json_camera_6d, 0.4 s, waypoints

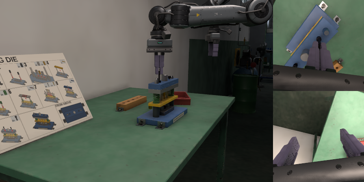R 461 -223 1606, 0 98 18, -3 18 -98, 94. L 88 -77 1037, 0 99 11, -100 0 -3, 5. Base. Camera 1160, 0 -98 -18
{"right": {"position": [0.461, -0.223, 1.606], "rotation": [0.999, 0.009, -0.034, -0.035, 0.180, -0.983], "gripper": 0.094}, "left": {"position": [0.088, -0.077, 1.037], "rotation": [0.028, 0.111, -0.993, -1.000, 0.004, -0.028], "gripper": 0.005}, "base": [0.000, 0.000, 0.000]}

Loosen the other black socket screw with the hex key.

{"right": {"position": [0.460, -0.223, 1.606], "rotation": [0.999, 0.009, -0.034, -0.035, 0.180, -0.983], "gripper": 0.094}, "left": {"position": [0.088, -0.075, 1.037], "rotation": [0.031, 0.112, -0.993, -1.000, 0.006, -0.030], "gripper": 0.000}, "base": [0.000, 0.000, 0.000]}
